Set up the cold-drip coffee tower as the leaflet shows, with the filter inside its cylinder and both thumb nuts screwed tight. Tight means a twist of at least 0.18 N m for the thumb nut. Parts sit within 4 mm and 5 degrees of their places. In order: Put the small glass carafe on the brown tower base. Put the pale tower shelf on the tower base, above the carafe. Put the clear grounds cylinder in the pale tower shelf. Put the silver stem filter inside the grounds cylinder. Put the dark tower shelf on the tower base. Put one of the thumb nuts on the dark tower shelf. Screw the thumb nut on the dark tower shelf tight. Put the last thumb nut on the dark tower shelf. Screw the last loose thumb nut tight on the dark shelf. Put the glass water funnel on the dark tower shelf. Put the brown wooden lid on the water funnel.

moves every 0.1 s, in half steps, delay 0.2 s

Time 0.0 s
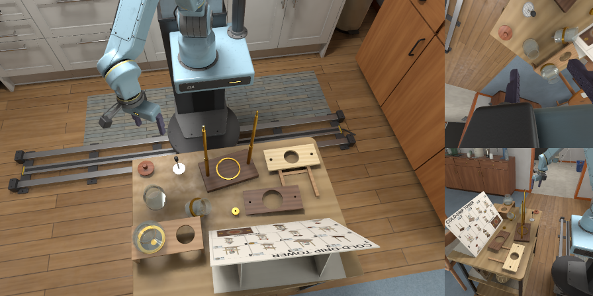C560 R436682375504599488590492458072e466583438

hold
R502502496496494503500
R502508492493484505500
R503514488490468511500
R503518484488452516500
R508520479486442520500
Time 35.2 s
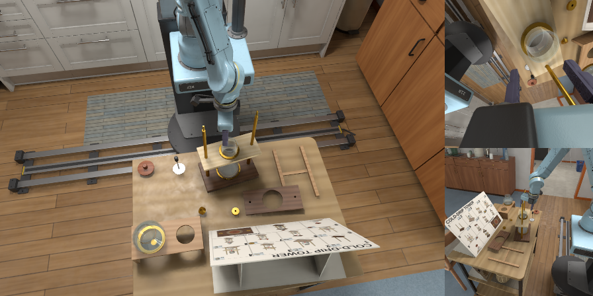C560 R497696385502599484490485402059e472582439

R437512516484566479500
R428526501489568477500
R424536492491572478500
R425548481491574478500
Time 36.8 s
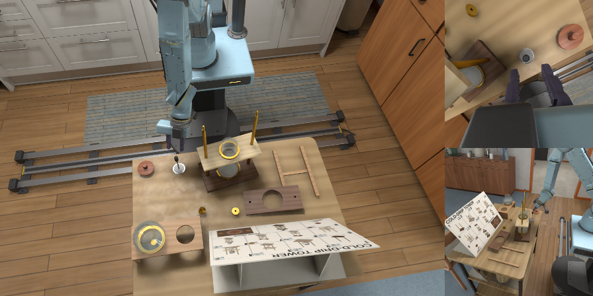C560 R460723377491588454402500519034e469598416

hold
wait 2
R495518491
R491538482498500499500
R488546479
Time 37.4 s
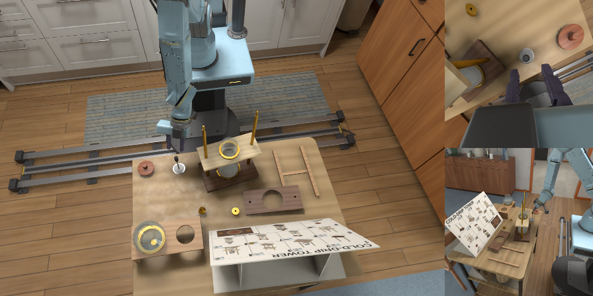C560 R460724377491588454402500519034e468600414

R487542480
R492530485
R495516491
R499506497
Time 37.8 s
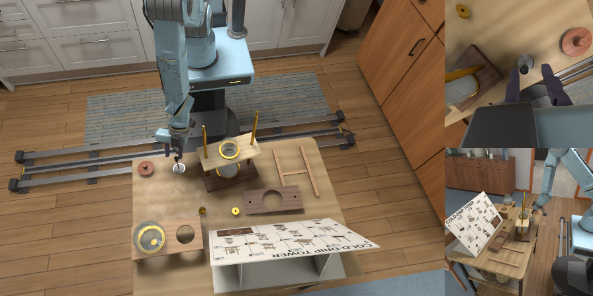C560 R458734372491588454402500519034e465608407

hold
R500500500
R499500502500500500473
hold
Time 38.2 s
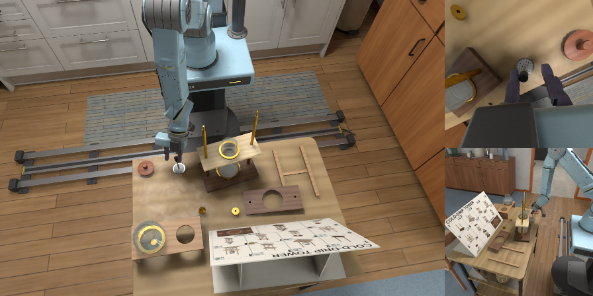C560 R457735372491588454402500519034e465609406

R500500500
hold
hold
hold
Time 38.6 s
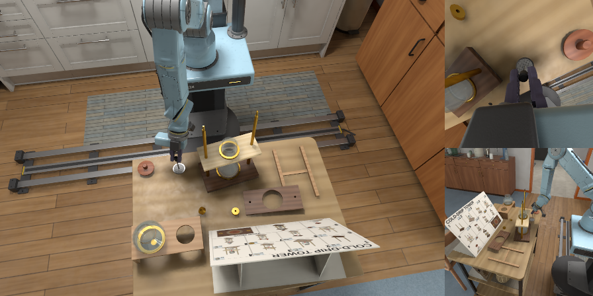C560 R457735372491588454402500519013e465609406

hold
hold
R500486500
R500474500
R500470500
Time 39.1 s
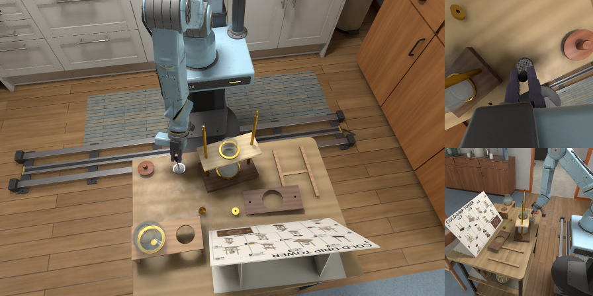C560 R457734372491588454402500519012e465608407

R500476500
R500486500
hold
hold
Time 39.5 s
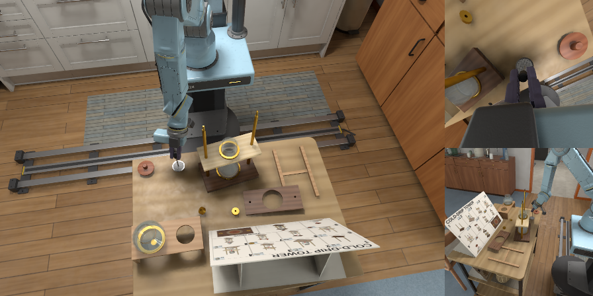C560 R457729372491588454402500519012e466604411

hold
R501482503
R502460505502498501500
R509436513503494504500
R517420520503492504500
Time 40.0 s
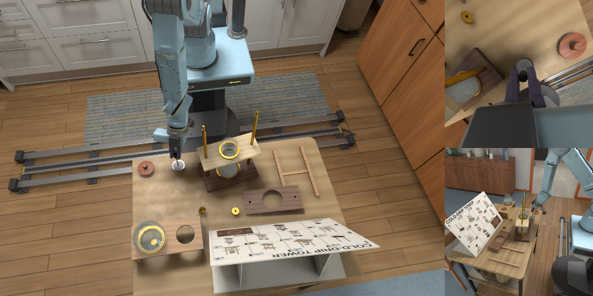C560 R458726372491588454402500519012e466600414

R527410522504488502500
R532408522504486502500
R540408517504486502500
R549412513502486501500
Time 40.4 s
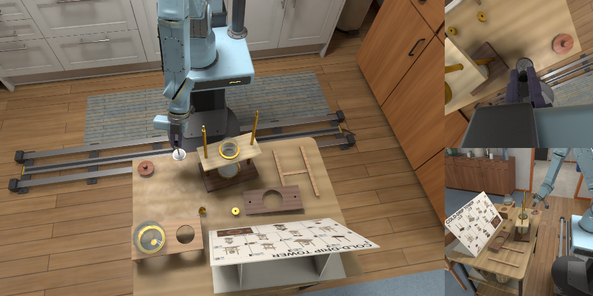C560 R462708376493589455401498512012e472586433

R556414505501484498500
R563420499501484498500
R573428491499486497500
R583442485499486497500
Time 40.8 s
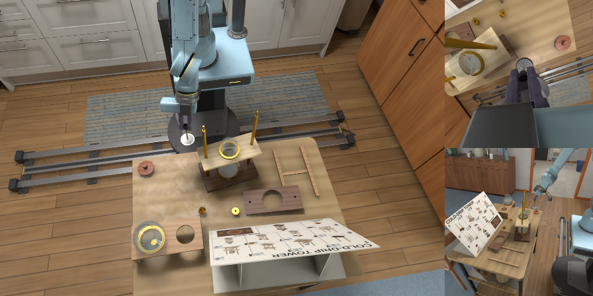C560 R473689378498590456400498500012e477577452

R587460476499486497500
R592478471499488497500
R587496471499490497500
R571512477498494499500
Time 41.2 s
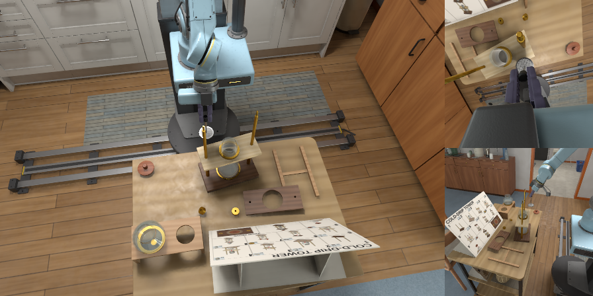C560 R494677374504589455401500489012e482576456

R544522483498496499500
R520524492
R504514497
R502504501
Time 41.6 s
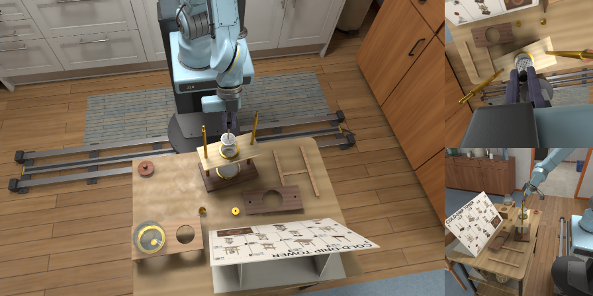C560 R504681370506589455401500486012e488579450

hold
R500500500
hold
hold
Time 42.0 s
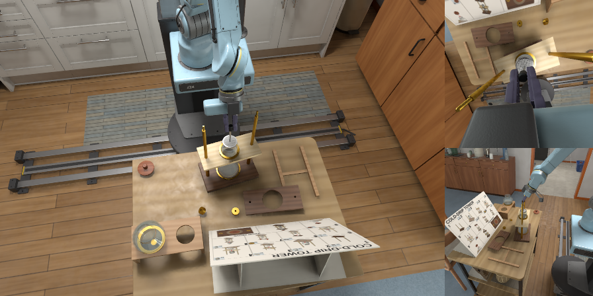C560 R505682370507589455401500486012e489579450

hold
R498506499
R498512499
R500518500
R500518500
R500512500
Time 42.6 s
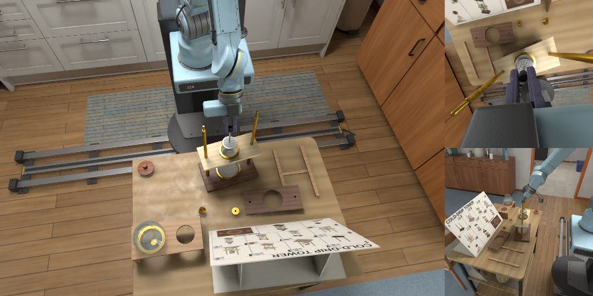C560 R504685370507589455401500486012e489580448

hold
hold
hold
R500518500
R500538500
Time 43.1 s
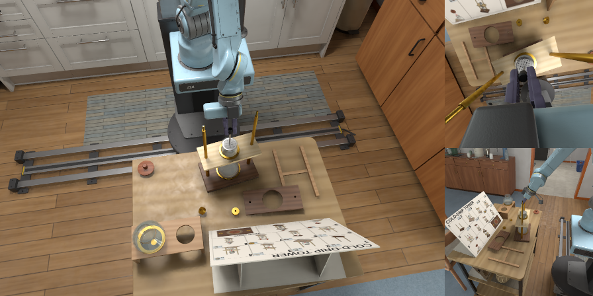C560 R504686370507589455401500486012e490580447

R500552500
R500554500
R500548500
R500542500
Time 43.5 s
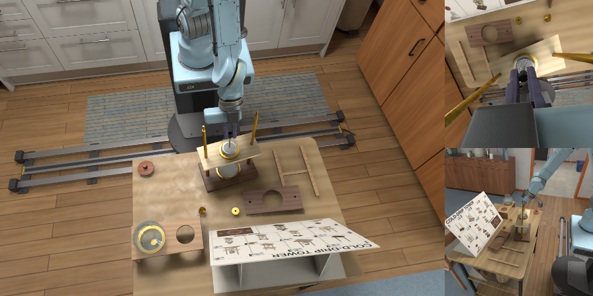C560 R504694370507589455401500486012e492584440

R499526502
R499514502
R500508500
hold
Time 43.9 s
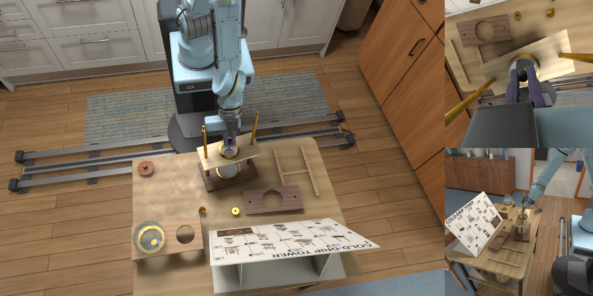C560 R504702370507589455401500486012e494587435

hold
R500502500500500500515
R500502500500500500508
hold
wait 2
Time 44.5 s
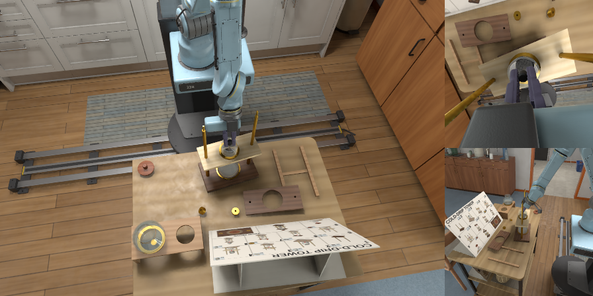C560 R504702370506589454401500486012e495587435

hold
hold
hold
hold
